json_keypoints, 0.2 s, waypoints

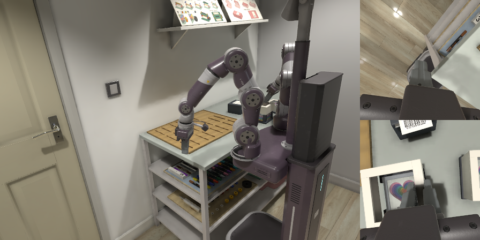R 335 -455 931, 55 3 -84, 6 -100 0, 16. L 265 369 909, 9 5 -99, 47 -88 0, 0. Base. Camera -470 977 1445, 72 -58 -37, -65 -75 -8
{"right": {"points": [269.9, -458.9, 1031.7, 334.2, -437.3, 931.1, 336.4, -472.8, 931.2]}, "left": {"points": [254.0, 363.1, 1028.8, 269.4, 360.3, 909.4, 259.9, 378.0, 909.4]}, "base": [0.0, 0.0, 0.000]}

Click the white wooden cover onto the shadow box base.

{"right": {"points": [270.6, -458.3, 1026.3, 335.0, -437.9, 926.0, 337.2, -468.9, 925.9]}, "left": {"points": [254.0, 363.0, 1028.9, 269.4, 360.1, 909.5, 259.9, 377.7, 909.5]}, "base": [-0.1, -0.1, 0.000]}
